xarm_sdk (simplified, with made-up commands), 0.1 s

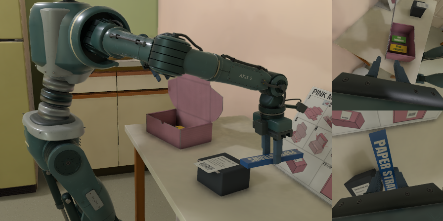R 389 -593 909, 10 -2 -99, -15 -99 1, 35. L 499 173 988, 11 -70 -70, -99 -5 -10, 36. Base. Camera -373 -1259 1320, 51 82 -28, 85 -53 1
right.set_servo_cartesian([388.9, -592.7, 909.2, 179.7, -5.8, -8.3])
right.set_gripper_position(272)
left.set_servo_cartesian([499.0, 173.4, 988.3, -171.6, -44.8, -92.9])
left.set_gripper_position(280)
base.move(0.0, 0.0, 0.0)

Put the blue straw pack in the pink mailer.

right.set_servo_cartesian([391.5, -542.1, 910.2, 180.0, -6.1, 1.1])
right.set_gripper_position(260)
left.set_servo_cartesian([499.0, 173.4, 988.4, -171.6, -44.8, -93.0])
